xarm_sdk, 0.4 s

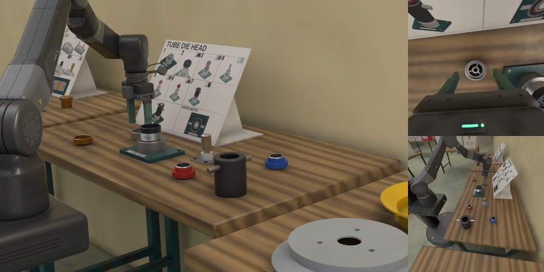R 604 358 56, 0 0 -100, 0 -100 0, 80. Base. Camera -432 -1356 523, 58 78 -25, 80 -60 -4
arm.set_servo_cartesian([603.6, 358.1, 56.2, 179.8, -0.1, 0.0])
arm.set_gripper_position(618)
base.move(0.0, 0.0, 0.0)

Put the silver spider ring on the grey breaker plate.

arm.set_servo_cartesian([603.8, 357.4, 50.9, 179.8, -0.1, 0.0])
base.move(0.1, 0.3, 0.0)
